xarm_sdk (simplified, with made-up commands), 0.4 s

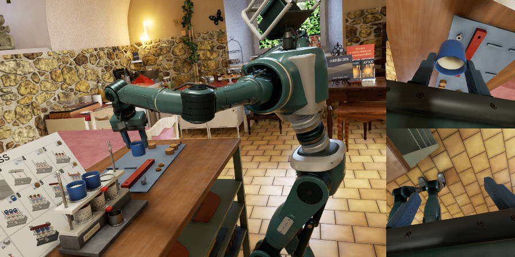R 349 -329 982, 0 0 -100, 0 -100 0, 110. L 421 457 1046, 14 -32 -94, 93 36 1, 50. Base. Camera -354 1191 1341, 57 -79 -25, -82 -55 -13
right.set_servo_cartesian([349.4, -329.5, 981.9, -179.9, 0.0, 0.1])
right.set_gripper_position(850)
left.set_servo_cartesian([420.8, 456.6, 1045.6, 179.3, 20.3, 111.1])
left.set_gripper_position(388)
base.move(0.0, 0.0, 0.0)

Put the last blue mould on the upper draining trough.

right.set_servo_cartesian([349.4, -329.5, 982.0, -180.0, 0.0, 0.1])
left.set_servo_cartesian([370.1, 545.9, 1061.2, 179.8, 19.7, 106.7])
left.set_gripper_position(326)
base.move(0.0, -0.1, 0.0)
